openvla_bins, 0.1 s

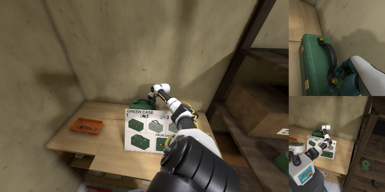R 66 60 957, 1 80 60, -62 -47 63, 14, tips 14 27 124, 16 68 125, 6 44 73, -10 40 65, -22 39 59. Base. Head -54 37. Camera 1568, 0 -80 -60

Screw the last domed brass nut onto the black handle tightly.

128 128 128 128 127 127 38 128 128 128 128 128 128 128 128 128 128 128 128 128 128 128 128 128 128 128 128
